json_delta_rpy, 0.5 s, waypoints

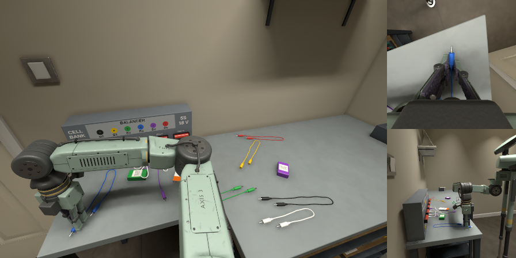R 410 443 18, -3 -1 -100, -22 98 0, 10. Base. Camera 242 24 520, 82 23 -53, 27 -96 0

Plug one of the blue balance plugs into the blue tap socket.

{"arm": {"position": {"x": 15.5, "y": -0.3, "z": 137.9}, "rotation": {"roll": -0.4, "pitch": 2.2, "yaw": -33.8}, "grip": 0.00}}
